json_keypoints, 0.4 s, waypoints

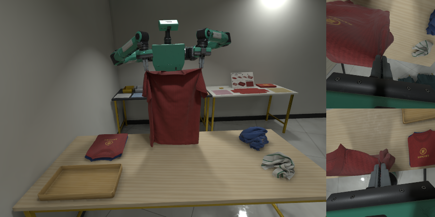R 721 -187 643, 20 8 -98, 0 -100 -8, 4. L 724 187 647, 20 -7 -98, 1 100 -6, 3. Base. Camera 1924 -108 797, -94 2 -35, 3 100 -3
{"right": {"points": [696.8, -196.5, 760.6, 720.6, -175.6, 644.3, 720.5, -199.1, 642.4]}, "left": {"points": [699.5, 194.8, 764.8, 723.8, 198.3, 646.7, 723.5, 175.8, 648.2]}, "base": [0.0, 0.0, 0.000]}

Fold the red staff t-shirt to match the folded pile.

{"right": {"points": [697.2, -196.8, 761.0, 720.9, -177.0, 644.5, 720.9, -198.2, 642.9]}, "left": {"points": [701.7, 194.3, 764.9, 724.4, 196.5, 646.7, 724.2, 176.6, 647.9]}, "base": [-0.3, -0.1, 0.000]}
